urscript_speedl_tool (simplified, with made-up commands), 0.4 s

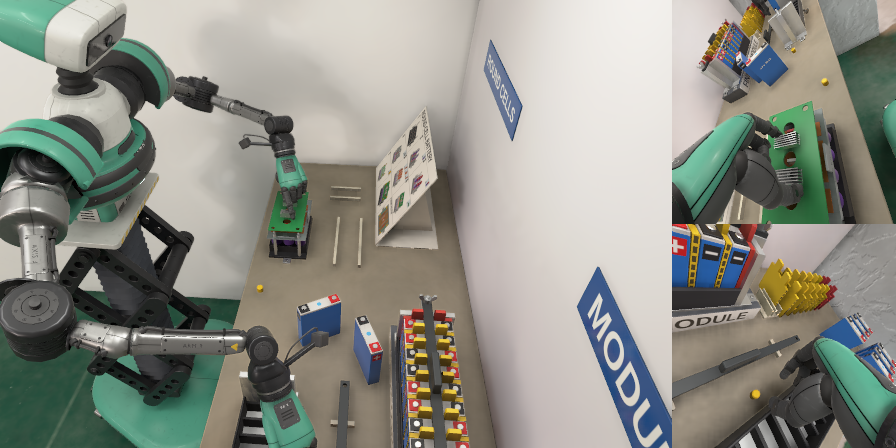R -52 871 397, 0 100 0, 48 0 -88, 15, tips 15 26 124, 15 68 125, 6 43 75, -10 40 66, -21 39 60. L -124 864 1091, 2 100 1, -32 0 95, 44, tips 15 -13 125, 15 -99 126, 7 -45 63, -11 -43 56, -22 -42 51. Base. Camera 1785, 1 65 76, 100 -1 0

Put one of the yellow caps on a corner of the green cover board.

right: speedl(in_tool([-0.006, 0.008, 0.154, -0.01, 0.01, 0.08]), a=5)
right: rq_move(215)
right: set_thumb([0.000, 0.000, 0.000])
right: set_index([0.000, 0.000, 0.000])
right: set_middle([0.000, 0.000, 0.000])
right: set_ring([0.000, 0.000, 0.000])
right: set_little([0.000, 0.000, 0.000])
left: speedl(in_tool([0.000, 0.000, 0.000, 0.00, 0.00, 0.00]), a=5)
left: rq_move(177)
left: set_thumb([0.000, 0.000, 0.000])
left: set_index([0.000, 0.000, 0.000])
left: set_middle([0.000, 0.000, 0.000])
left: set_ring([0.000, 0.000, 0.000])
left: set_little([0.000, 0.000, 0.000])
set_base([0.000, 0.000, 0.000])
